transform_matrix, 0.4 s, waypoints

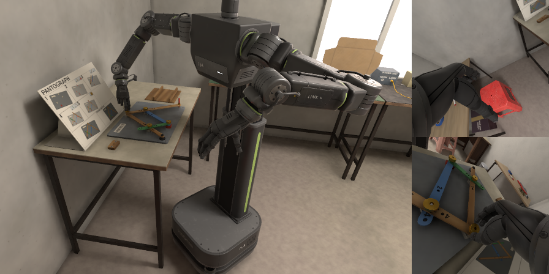R 278 -479 61, 1 0 -100, 34 94 0, 22, tips 13 21 105, 20 56 105, 5 56 106, -8 35 49, -18 34 44. L 398 371 314, 0 0 -100, -87 50 0, 81, tips 13 10 103, 18 -89 104, 3 -90 105, -11 -90 102, -24 -88 86. Base. Camera 804 773 699, -56 -64 -52, -77 63 6
right matrix: -0.941 0.339 0.008 0.278 0.339 0.941 -0.002 -0.479 -0.008 0.001 -1.000 0.061; gripper: 0.022; thumb: 0.013 0.021 0.105; index: 0.020 0.056 0.105; middle: 0.005 0.056 0.106; ring: -0.008 0.035 0.049; little: -0.018 0.034 0.044
left matrix: -0.498 -0.867 0.001 0.398 -0.867 0.498 0.000 0.371 0.000 0.000 -1.000 0.314; gripper: 0.081; thumb: 0.013 0.010 0.103; index: 0.018 -0.089 0.104; middle: 0.003 -0.090 0.105; ring: -0.011 -0.090 0.102; little: -0.024 -0.088 0.086
base: 0.000 0.000 0.000

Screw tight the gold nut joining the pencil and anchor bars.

right matrix: -0.993 0.118 -0.001 0.278 0.118 0.993 -0.004 -0.479 0.000 -0.004 -1.000 0.064; gripper: 0.027; thumb: 0.013 0.020 0.105; index: 0.020 0.058 0.105; middle: 0.005 0.059 0.105; ring: -0.008 0.034 0.052; little: -0.018 0.033 0.047
left matrix: -0.498 -0.867 0.000 0.398 -0.867 0.498 0.000 0.371 0.000 0.000 -1.000 0.314
